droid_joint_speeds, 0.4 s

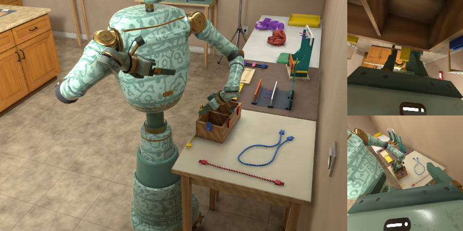R joints 63 54 -31 99 -78 100 -77, 413 -194 568, -7 93 -37, 100 8 0, 110. L joints 20 49 -54 110 124 -113 -69, 180 191 131, -63 -33 -70, 45 -89 1, 42. Torso joints 528. Base. Camera 1370 -780 1068, -71 47 -53, 57 82 -3

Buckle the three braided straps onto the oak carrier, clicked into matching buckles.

[0.00, 0.00, 0.00, 0.00, 0.00, 0.00, 0.00, 0.00, 0.15, 0.15, 0.10, 0.09, 0.18, 0.07, 0.26, 0.62, 0.001, 0.000, 0.000, 0.000]
